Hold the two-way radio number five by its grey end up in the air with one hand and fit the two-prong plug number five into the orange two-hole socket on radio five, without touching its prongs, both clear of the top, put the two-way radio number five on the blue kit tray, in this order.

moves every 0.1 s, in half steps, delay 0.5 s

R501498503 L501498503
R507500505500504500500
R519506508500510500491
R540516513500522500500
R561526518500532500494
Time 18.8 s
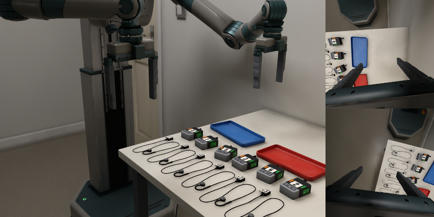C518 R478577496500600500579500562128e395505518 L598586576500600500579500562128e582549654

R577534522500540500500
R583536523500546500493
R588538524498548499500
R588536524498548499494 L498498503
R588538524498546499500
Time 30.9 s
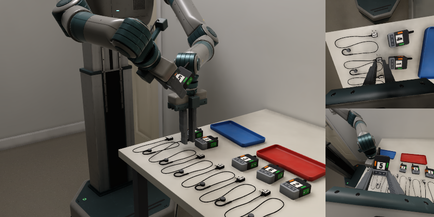C518 R508568496538564567569528433049e435516522 L520620531504600495584500554021e543549617

L495466489467518475500
L494464488467520475500
L494464488467520475500
L492464487465520476500e522504518
L492464490465518476500
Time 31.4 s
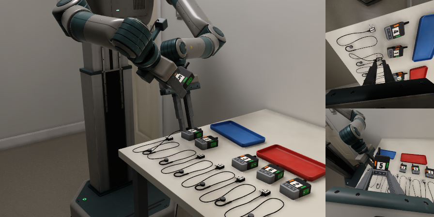C518 R508568496539564567569528433049e435516522 L519610528519593470590495543021e550551622

L492462490467518475500
L490460490467518475500
L490460490467518475500
L490460490465518473500
L490460490465518473500e514502515
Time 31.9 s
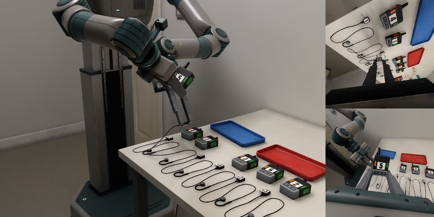C518 R508568496539564567569528433049e435516522 L517603525529578444594488531021e555552627

L488460492465520473500
L488460492465520476500
L488460492465520476500
L487458494467518475500
L487458494467518475500e510500510
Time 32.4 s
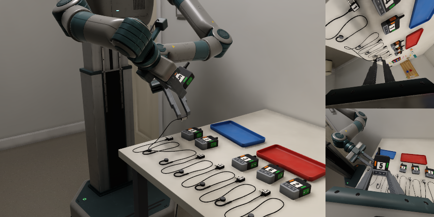C518 R508567496539564567569528433049e435516522 L515595522533554423594476523021e557554631

L486458495467518475500e510498507
L486458495465518473500e511496505
L483460496465520473500
L483458496465520473500
L484458499465520476500
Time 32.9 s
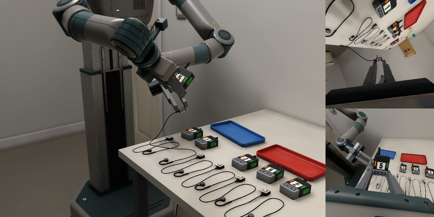C518 R508568496539564567569528433049e435516522 L513586520528526408592464517021e560555634

L484458499465518476500e505492496
L484460499467518475500
L481460499467518475500
L483460500467520475500
L482460502467520475500
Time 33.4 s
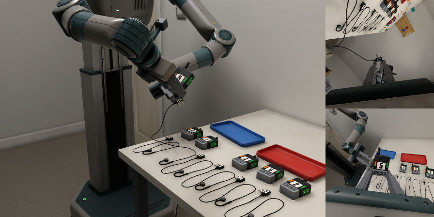C518 R508568496539564567569528433049e435516522 L509578518517497401586451516021e562555635

L483460503467520475500e495478475
L481460504467518475500e492476470
L481460504467518475500
L482462502467518475500
L483462500467518475500
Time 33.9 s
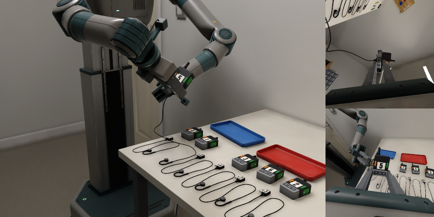C518 R508568496539564567569528433049e435516522 L506569517500470405578440519021e563552633

L484462499467520475500
L487464494467518475500
L495466479472516481500
L502472465479510485500
L508478464488506492500
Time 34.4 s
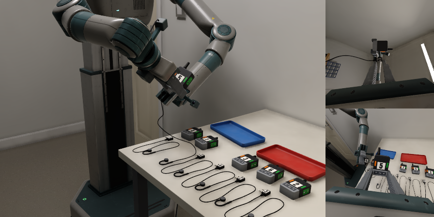C518 R508568496539564567569528433049e435516522 L502561517479449417568431525021e561547627

L509484470
hold
L505494496
hold
hold
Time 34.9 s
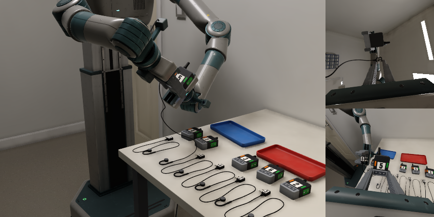C518 R508568496539564567569528433049e435516522 L500555512461437433561428532021e552544619

hold
hold
hold
hold
L502498501
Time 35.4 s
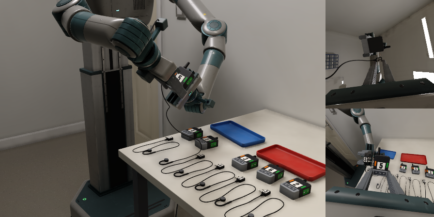C518 R508567496539564567569528433049e434516522 L501553509460437433560427533021e551543617

L502500497499502502500
L503500495
L506500495
L506500495
L508500496
